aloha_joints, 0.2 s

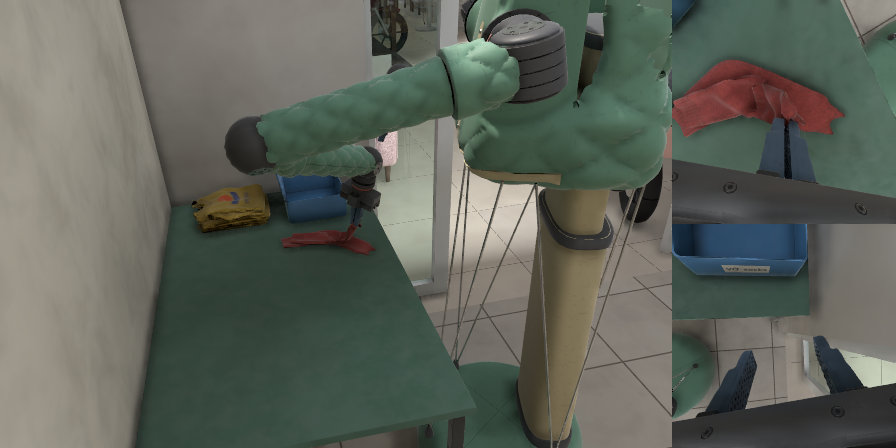R joints -35 33 30 142 38 -91 -21, 398 -511 223, 38 -7 -92, 44 -87 24, 60. L joints 79 10 -124 119 45 -67 7, 453 -131 92, 21 -11 -97, -85 47 -24, 3. Torso joints 872. Base. Camera 303 1301 923, 12 -86 -50, -99 -10 -7
[1.376, 0.166, -2.163, 2.079, 0.788, -1.171, 0.115, 0.02, -0.603, 0.568, 0.520, 2.470, 0.665, -1.580, -0.360, 0.55, 0.872, 0.000, 0.000, 0.000]

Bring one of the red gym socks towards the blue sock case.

[1.362, 0.165, -2.172, 2.061, 0.810, -1.158, 0.089, 0.00, -0.603, 0.568, 0.519, 2.470, 0.664, -1.579, -0.360, 0.55, 0.872, 0.000, 0.000, 0.000]
